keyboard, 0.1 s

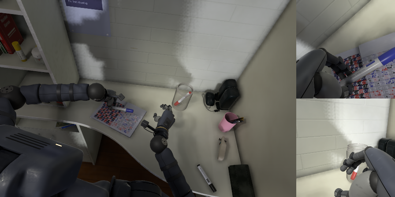R 129 815 547, -21 63 75, 68 -46 57, 37, tips 15 21 124, 24 71 125, 6 73 125, -10 41 66, -21 39 59. L -117 842 578, 4 99 -15, -20 -14 -97, 12, tips 15 -34 124, 23 -61 125, 6 -61 125, -10 -42 56, -22 -41 51. Camera 957, 7 79 61, 100 -9 0

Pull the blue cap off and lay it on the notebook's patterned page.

R> a15 r4 s5 k1 q2 l3 x1 L> x12
